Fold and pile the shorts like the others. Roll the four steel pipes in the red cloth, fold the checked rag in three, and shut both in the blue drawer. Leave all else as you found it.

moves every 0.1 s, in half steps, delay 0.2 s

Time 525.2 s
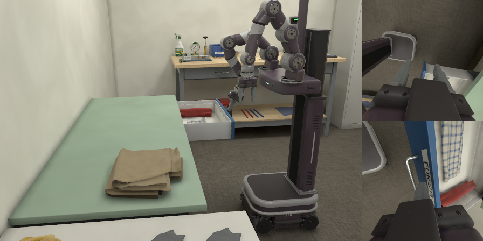C518 R580661784457590496410457492000e576546783 L589616681501600500400501491060e616495687

R496504500498500505500
R493502499498500505500
R491502500500500504500
R491502500500500504500
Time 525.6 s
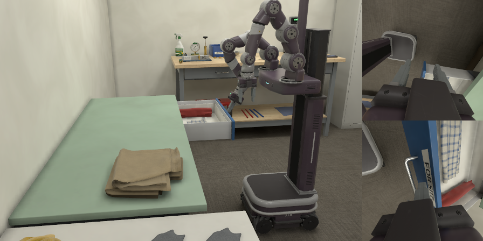C518 R579663784453588496412453493000e575550783 L589616681501600500400501491060e616495687

R490502498500500504500
R488502499500500504500
R486500498500500504500
R486498498498500505500
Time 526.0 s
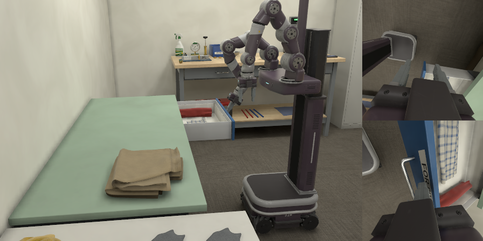C518 R577664783450587496414450493000e575552783 L589616681501600500400501491060e616495687

R481498499499500507500
R473498496499500507500
R466498495500500509500
R460500496498500510500
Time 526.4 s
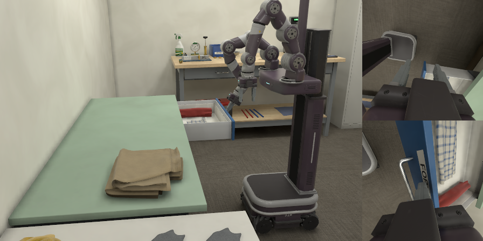C518 R576664783448586495415448493000e575553784 L589616681500600500400500491060e616495687

R459498494498500510500
R457498495498502510500
R454498495499502512500
R452498494499502512500
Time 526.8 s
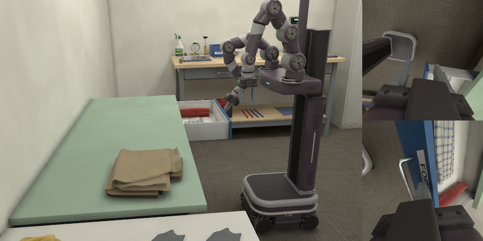C518 R571664783445584495417445492000e575553784 L589616681500600500400500491060e616495687

R450498495498500510500
R450498495497500511500
R448498496498500513500
R447496494499502512500
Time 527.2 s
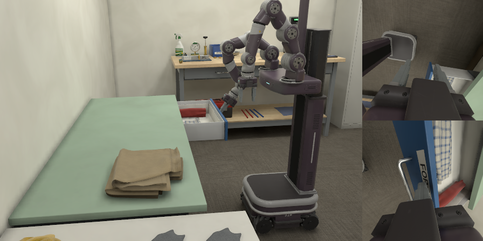C518 R564664782441581495420441493000e574553783 L589616681500600500400500491060e616495687

R445496495499502512500
R445496495498500510500
R445496495498500510500
R445496495499502512500
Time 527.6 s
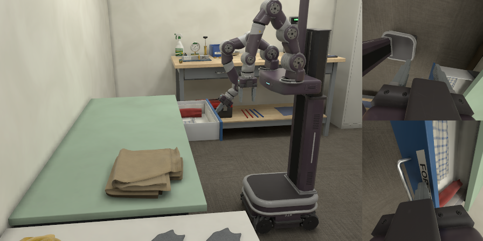C518 R556664782437578494423437493000e574553783 L589616681500600500400500491060e616495687

R445494495498502510500
R445494495498500510500
R445494495498500510500
R448494496498502510500
